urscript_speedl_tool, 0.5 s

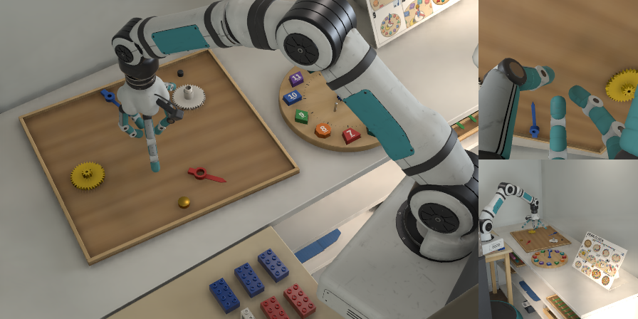R -178 1206 1016, 1 100 0, -100 0 9, 24, tips 0 -20 146, 113 -36 129, 12 16 146, -11 16 146, -113 -37 129. Base. Camera 1316, 1 79 61, 100 -2 0

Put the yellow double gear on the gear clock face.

speedl(in_tool([0.116, 0.229, 0.036, 0.00, 0.00, 0.21]), a=5)
rq_move(218)
set_thumb([0.000, 0.000, 0.000])
set_index([0.000, 0.000, 0.000])
set_middle([0.000, 0.000, 0.000])
set_ring([0.000, 0.000, 0.000])
set_little([0.000, 0.000, 0.000])
set_base([0.000, 0.000, 0.000])
